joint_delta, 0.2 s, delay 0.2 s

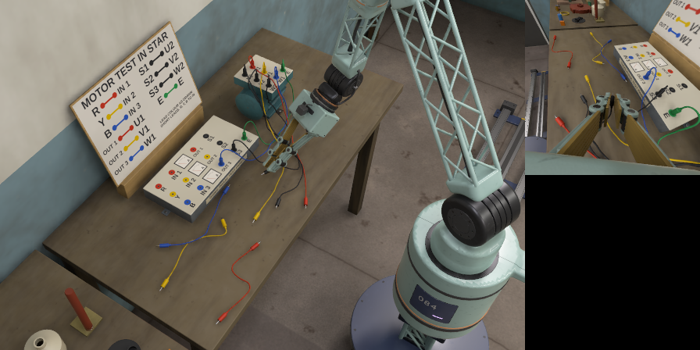R joints 111 35 136 85 45 14, 56 -598 881, 64 -30 -71, -43 -90 -1, 10. Torso joints 41. Base. Camera 1029 17 2281, -51 -35 -78, -55 83 -1

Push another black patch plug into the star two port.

R419429419252396833490 B500500500
